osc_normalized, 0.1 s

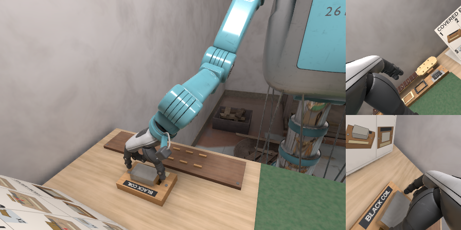R 494 -418 55, 0 0 -100, 3 -100 0, 61, tips 15 -5 124, 15 99 125, 7 43 74. L 480 14 419, 0 0 -100, -100 0 0, 96, tips 15 12 123, 21 -106 124, 4 -106 125. Base. Camera 773 -169 414, -77 -42 -48, -45 89 -7

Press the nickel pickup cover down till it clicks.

[-0.009, 0.001, 0.068, 0.000, 0.000, 0.000, -0.26, 0.000, 0.000, 0.000, 0.000, 0.000, 0.000, 0.000, 0.000, 0.000, 0.000, 0.000, 0.000, 0.000, 0.000, 0.000, -1.00, 0.000, 0.000, 0.000, 0.000, 0.000, 0.000, 0.000, 0.000, 0.000, 0.000, 0.000, 0.000]
